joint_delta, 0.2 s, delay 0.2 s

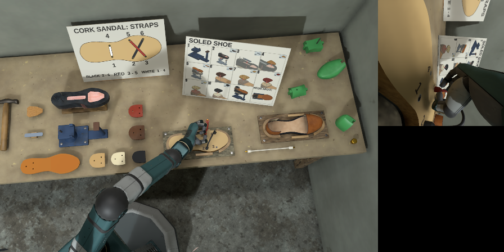R joints 83 34 108 -27 -57, 117 -667 47, -43 -65 -62, 75 -64 15, 7, tips 17 31 106, 18 62 107, 6 43 71. Torso joints 481. Base. Camera -115 -347 1482, 21 -19 -96, -67 -75 0

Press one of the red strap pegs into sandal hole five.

R467434561489488508t501494501i499506501m500500503 B500500500
